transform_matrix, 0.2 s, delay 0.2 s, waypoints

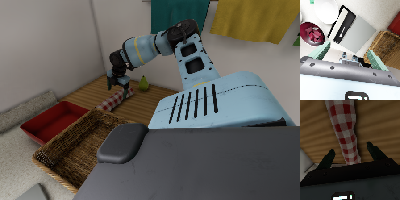R 480 -627 984, 25 -4 -97, -95 15 -26, 94. L 483 123 1355, 0 0 -100, 0 -100 0, 110. Base. Head -72 36. Camera 109 -83 1390, 25 -77 -59, -95 -31 0
right matrix: -0.160 -0.954 0.253 0.480 -0.987 0.155 -0.041 -0.627 0.000 -0.256 -0.967 0.984; gripper: 0.094
left matrix: 1.000 0.002 0.004 0.483 0.002 -1.000 -0.005 0.123 0.004 0.005 -1.000 1.355; gripper: 0.110
base: 0.000 0.000 0.000
head: -1.256 0.629

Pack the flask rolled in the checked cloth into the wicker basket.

right matrix: -0.147 -0.951 0.272 0.498 -0.989 0.141 -0.041 -0.632 0.001 -0.275 -0.961 0.949; gripper: 0.090
left matrix: 1.000 0.001 0.003 0.484 0.001 -1.000 -0.004 0.123 0.003 0.004 -1.000 1.354
head: -1.253 0.629
